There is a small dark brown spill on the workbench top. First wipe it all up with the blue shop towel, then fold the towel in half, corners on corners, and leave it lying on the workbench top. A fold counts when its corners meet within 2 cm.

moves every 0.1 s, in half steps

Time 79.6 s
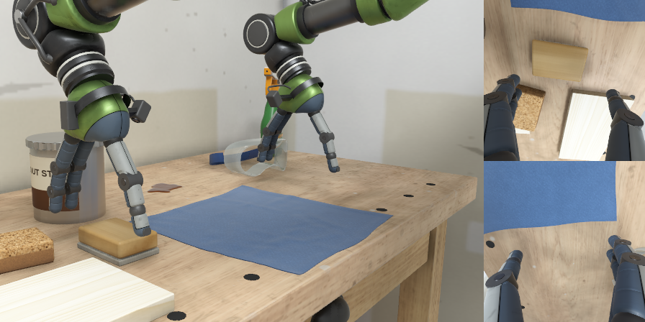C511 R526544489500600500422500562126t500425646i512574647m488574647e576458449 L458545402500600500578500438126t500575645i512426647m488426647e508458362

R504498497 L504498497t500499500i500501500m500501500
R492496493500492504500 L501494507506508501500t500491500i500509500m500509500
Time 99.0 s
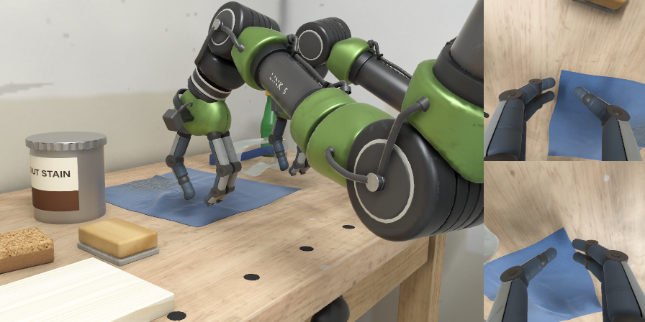C511 R524548491500600500555500417025t500479645i512521646m488521646e598526430 L486548440500600500416500554027t500523645i512478646m488478646e539523359

Rt500497501
L501498498
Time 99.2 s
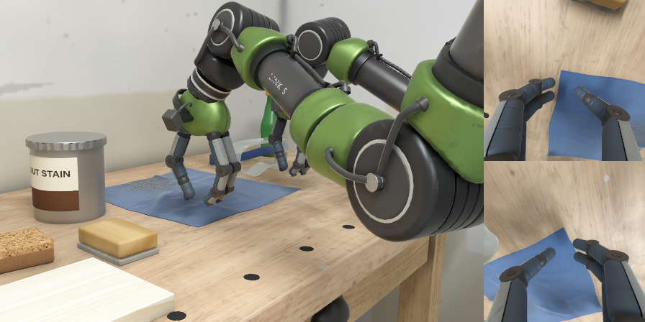C511 R524548491500600500555500417027t500478646i512521647m488522647e598526430 L485548440500600500416500554027t500523645i512478646m488478646e539523359

hold
hold
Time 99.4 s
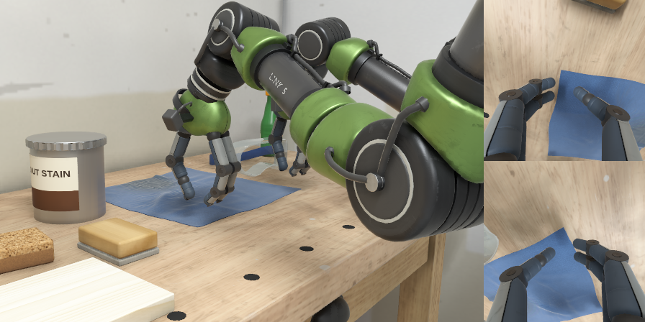C511 R524548491500600500555500417027t500477646i512521647m488522647e598526430 L485548440500600500416500554027t500523645i512478646m488478646e539523360

L502498496
R499498497 L502496496
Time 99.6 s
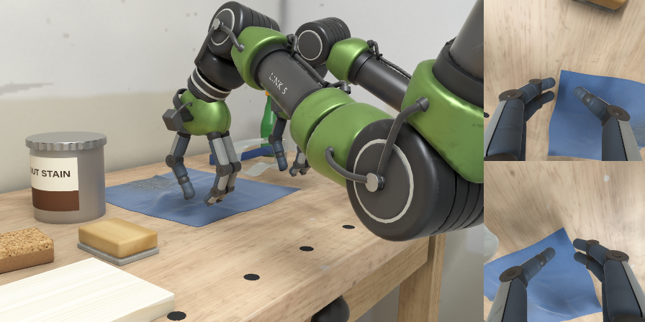C511 R524548491500600500555500417027t500477646i512521647m488522647e598526430 L486548440500600500416500554027t500523645i512478646m488478646e539523360

hold
hold
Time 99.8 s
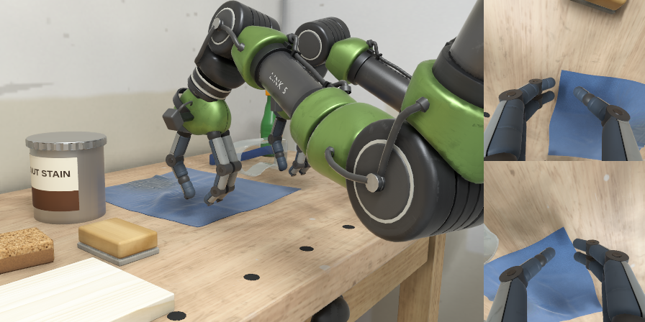C511 R523548491500600500555500417027t500477646i512521647m488522647e598526430 L486548440500600500416500554027t500523645i512478646m488478646e539523359

hold
R504512502 L499512497
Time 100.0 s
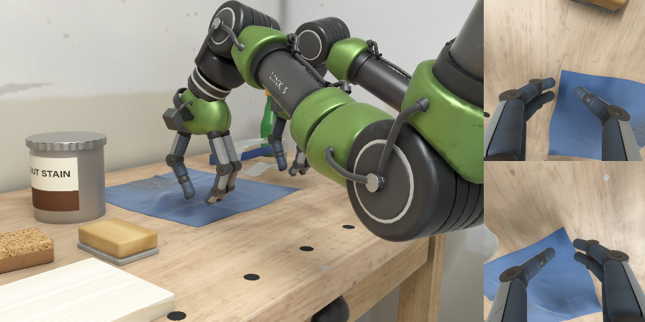C511 R523548491500600500555500417027t500477646i512521647m488522647e598526430 L486548440500600500416500554027t500523645i512478646m488478646e539523359

R504524505 L496526498
R503538506 L496538498
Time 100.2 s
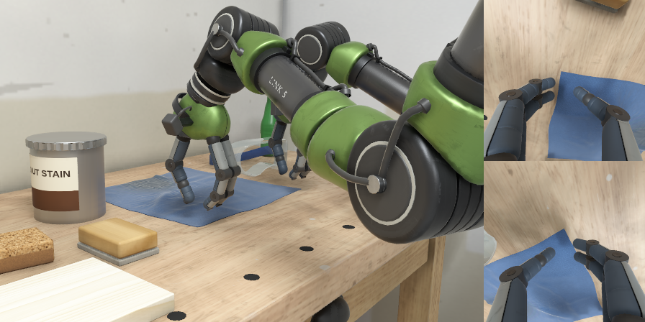C511 R524550492500600500555500417027t500477646i512521647m488522647e598526430 L485550440500600500416500554027t500523645i512478646m488478646e539523359

R503542506 L496542498
R503538504 L499538497
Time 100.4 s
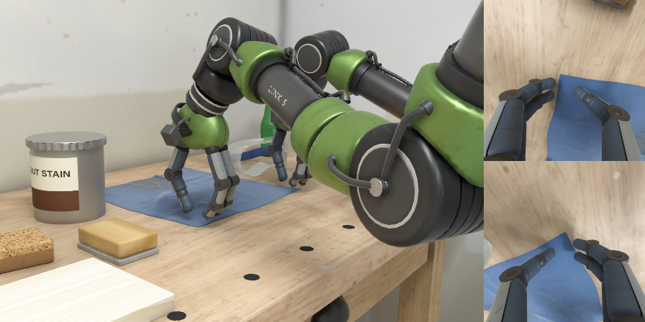C511 R524554493500600500555500417027t500477646i512521647m488522647e599526429 L485554440500600500416501554027t500523645i512478646m488478646e539524358

R503530499 L499530497
R501518498 L501518498
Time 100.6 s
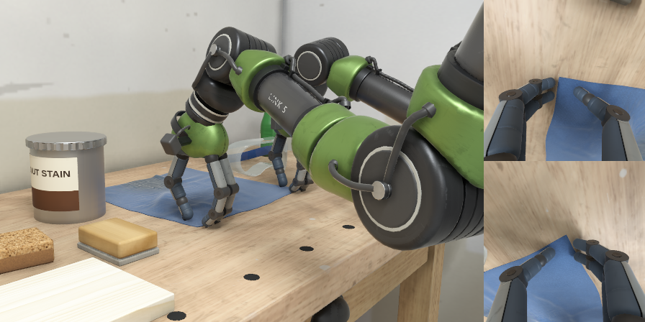C511 R524556493500600500555500417027t500478645i512521647m488522647e600527429 L485556440500600500416500554027t500522645i512478646m488478646e540524357

hold
R502508496 L501506498
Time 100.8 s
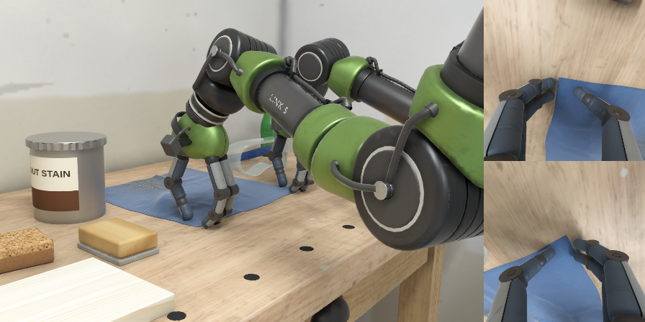C511 R524556493499600500555500417027t500477645i512521647m488521647e600527429 L485556440500600500416500554027t500522645i512478646m488478646e540524357

hold
Rm500501500
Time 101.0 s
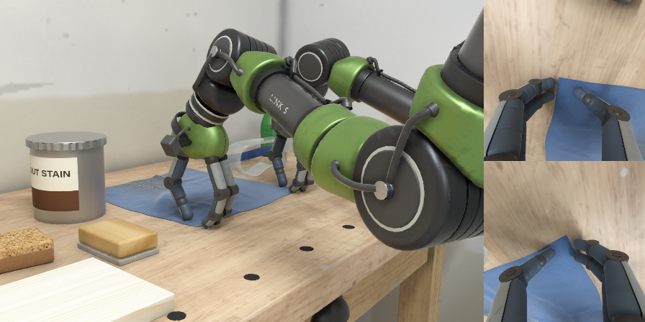C511 R524556493499600500555501417027t500477645i512521647m488521646e600527429 L485557440500600500416500554027t500522645i512478646m488478646e540524357

Rt500499500 Lt500502501
Rt500505500i500495500m500496500 Lt500497501i500504500m500504500
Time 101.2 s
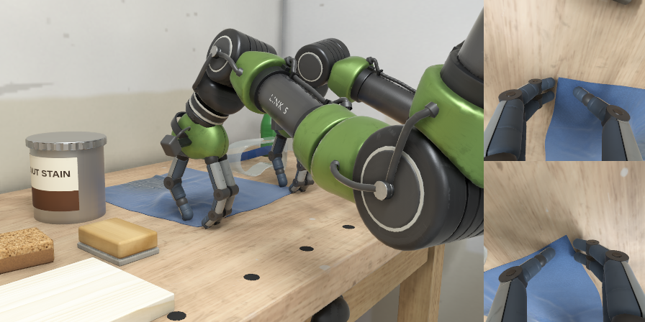C511 R524556493499600500555501417027t500477645i512521647m488522646e600527429 L485557440500600500416500554027t500522645i512478646m488478646e540524357

hold
Ri500495500 Lt500496500i500504500m500504500
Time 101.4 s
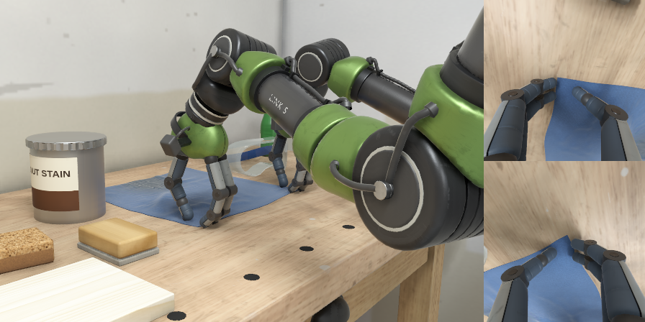C511 R524556493499600500555501417020t500481645i512518647m488519646e600527429 L484556440500600500416499554022t500520645i512481646m488481646e540524357

Rt500504500i500495500m500496500 Lt500495500i500504500m500504500
Rt500504500i500495500m500496500 Li500504500m500504500
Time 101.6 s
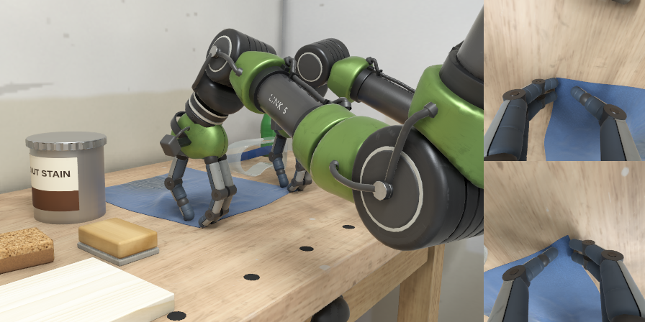C511 R524556493499600500555501417016t500482645i512515647m488517646e600527429 L484556440500600501416499554017t500518645i512483646m488483646e540524357

Rt500504500i500495500m500496500 Lt500496500i500504500m500504500
Rt500504501i500495500m500496501 Lt500496500i500504500m500504500
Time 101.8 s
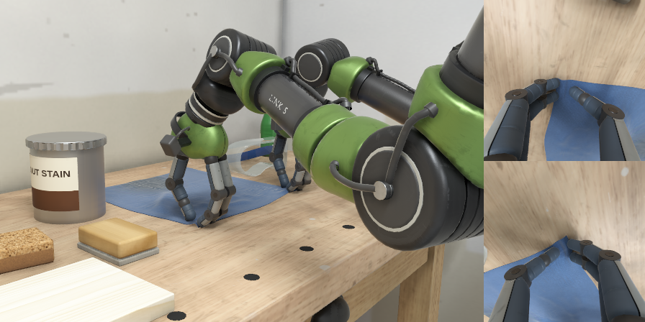C511 R524556493499600500555501417012t500485645i512512647m488515646e600527429 L484556440500600501416499554013t500515645i512485646m488485646e540524357

Rt500504501i500495500m500496501 Lt500496500i500504500m500504500
Rt500504500i500495500m500496500 Li500504500m500504500
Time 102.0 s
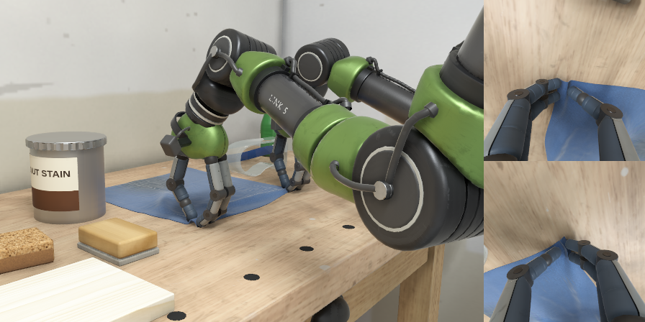C511 R524556493499600500555501417007t500487646i512510647m488512647e600527429 L485557440500600500416500554008t500513645i512487646m488487646e540524357

Rt500505500i500495500m500495500 Lt500497500i500504500m500505500
Rt500505500i500495500m500495500 Lt500497501i500504500
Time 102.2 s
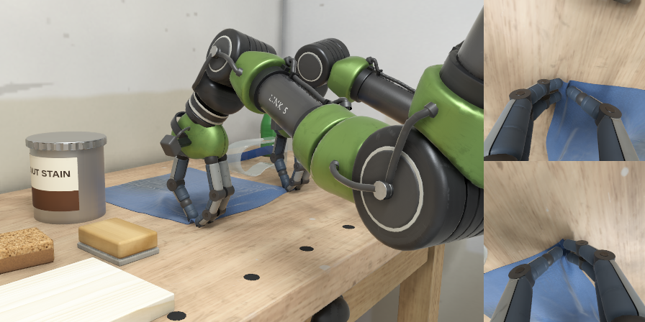C511 R524556493499600500555501417003t500489645i512508647m488511646e600527429 L485557440500600500416500554006t500512645i512489646m488489646e540524357

Rt500504500i500494500m500495500 Lt500497501i500504500m500505500
Rt500504500i500494500m500495500 Lt500496501i500505500m500505500
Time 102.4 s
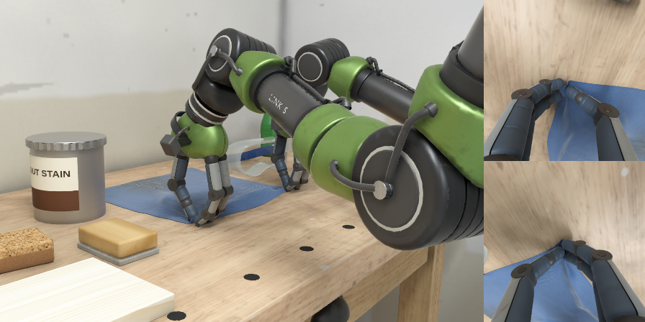C511 R524556493499600500555501417000t500492645i512504647m488507647e600527429 L485556440500600500416500554003t500511646i512491647m488490647e540524357

Rt500499501m500495500 Lt500501500i500505500m500506500
Rm500494500 Li500505500m500507499
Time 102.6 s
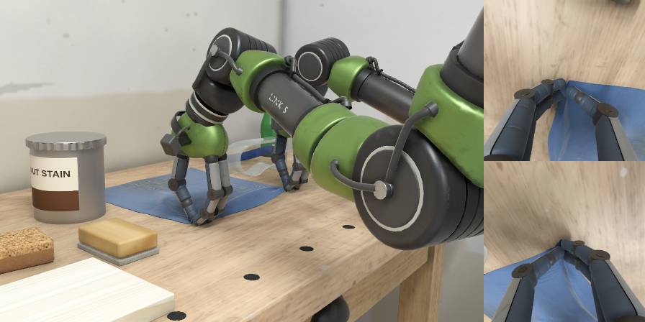C511 R524556493499600500555501417000t500491646i512504648m488506647e600527429 L485556440500600501416500554001t500511646i512493647m488491648e540524358

Rt500501500i500497499m500499500 Li500505500m500508499
Rt500513494i500489494m500491495 Li500505500m500508499
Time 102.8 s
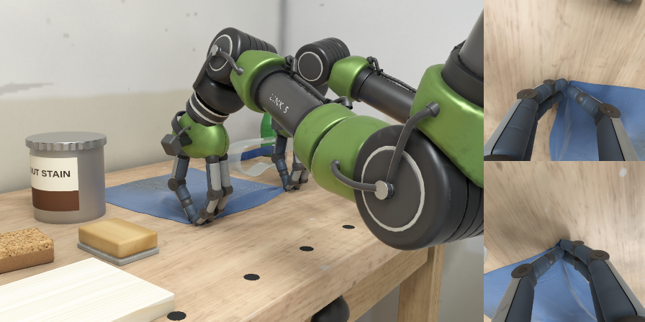C511 R524556493499600500555501417000t500491646i512503648m488504647e600527429 L485556440500600500416500554001t500513646i512496647m488493648e540524357

Rt500524487i500480489m500483490 Lt500488495i500508496m500511495
Rt500530480i500474484m500477486 Lt500476488i500516491m500519490
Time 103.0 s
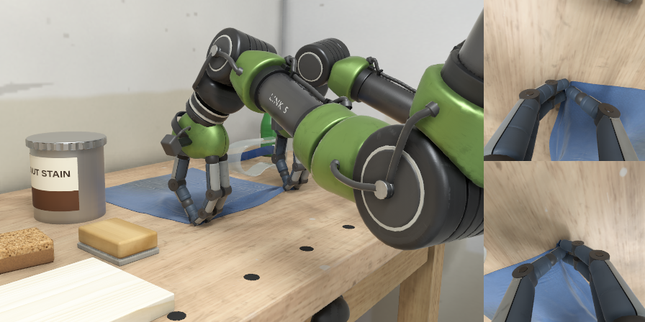C511 R524556493500600500555500417000t500495644i512502647m488503646e600527429 L485556440500600500416500554000t500510645i512498646m488498646e540524358

Lt500469481i500521486m500524485
Rt500526483
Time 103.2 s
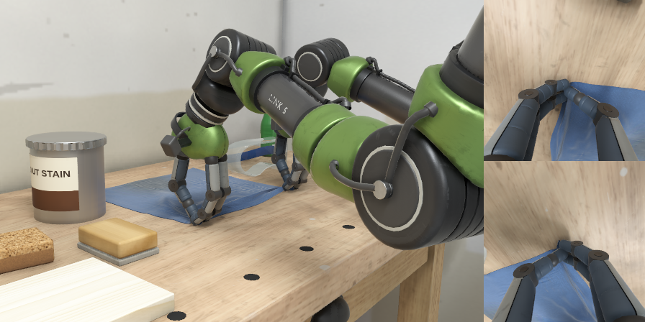C511 R524556493500600500555500417000t500497642i512501646m488503646e600527429 L485557440500600500416500554000t500508644i512499645m488498646e540524358

Rt500524485 Lt500473483m500521487
hold
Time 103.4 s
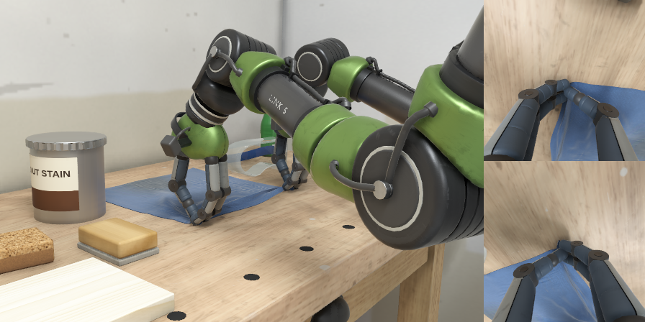C511 R524556493499600500555500417000t500497642i512501646m488503646e600527429 L485557440500600500416500554000t500508644i512499645m488498646e540524358

hold
R508492493 L508490490
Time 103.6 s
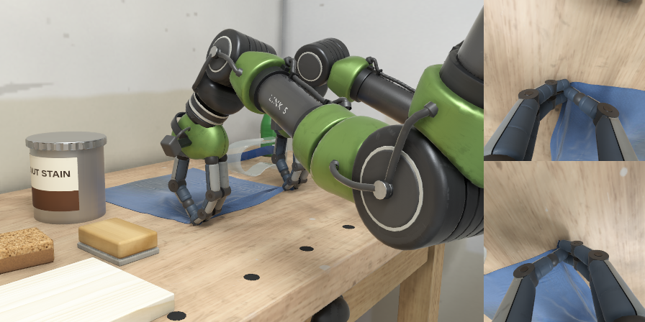C511 R524556493499600500555500417000t500497642i512501646m488503646e600527429 L485557440500600500416500554000t500508644i512499645m488498645e540524358

R517476486 L515474485
R521464482 L520460481
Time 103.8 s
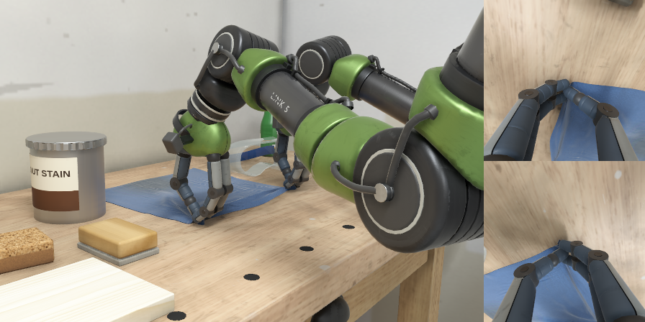C511 R525555492500600500555500417000t500498643i512500646m488500645e600527428 L486555439500600500416500554000t500508644i512499645m488498645e540524357

R523456483m500481488 L522456480
R517466486 L516468484
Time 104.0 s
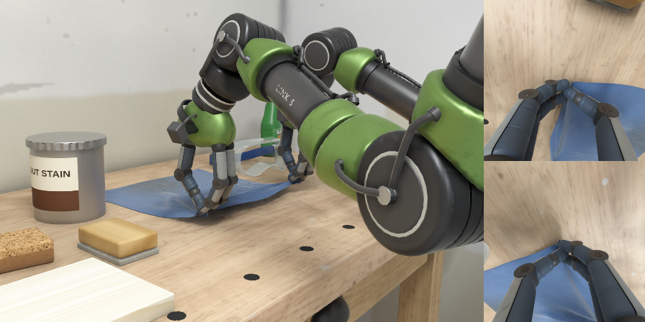C511 R527551490500600500555500417000t500498643i512500646m488500645e601528428 L488551438500600500416500554000t500508644i512499645m488498645e541525356

hold
L502494496
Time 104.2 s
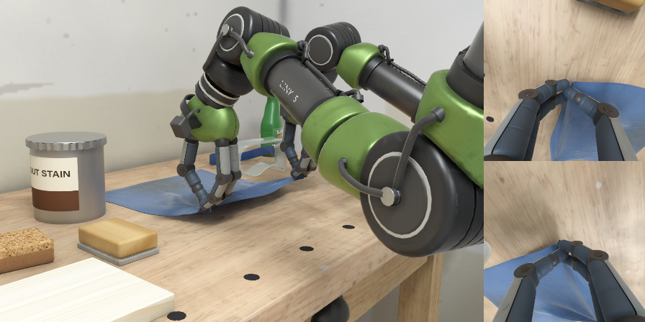C511 R527550490500600500555500417000t500498643i512500646m488500645e601528428 L488550437500600500416500554000t500508644i512499645m488498645e541525356

hold
hold
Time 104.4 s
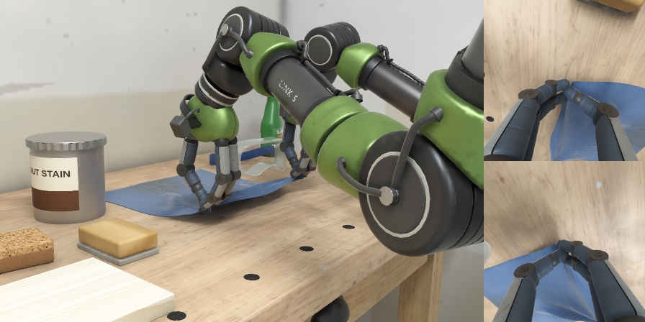C511 R527550490500600500555500417000t500498643i512500646m488500645e601528428 L488550437500600500416500554000t500508644i512499645m488498645e541525356

hold
R517492486 L514492487
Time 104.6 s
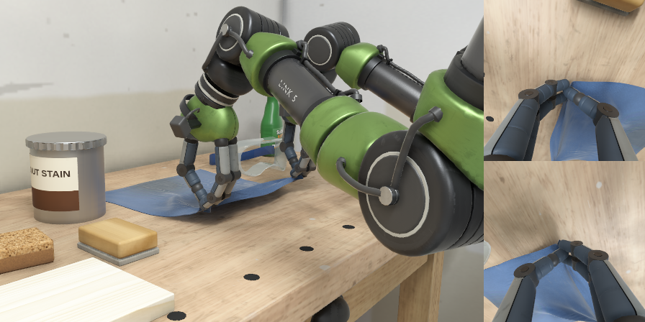C511 R527550490500600500555500417000t500498643i512500646m488500645e601528428 L488550437500600500416500554000t500508644i512499645m488498645e541525356

R532486474 L531486473
R555478455 L551478457
